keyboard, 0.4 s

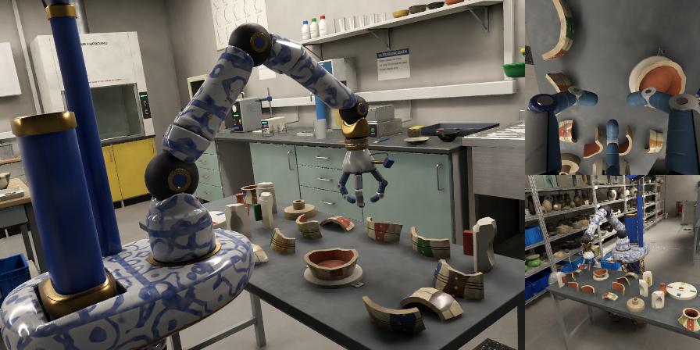R 226 341 1133, 1 100 -3, -97 0 -23, 45, tips 0 -31 133, 26 15 132, -26 15 132. Base. Camera 499, -3 20 98, 99 13 0

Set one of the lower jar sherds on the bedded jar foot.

> d35 f33 w89 q11
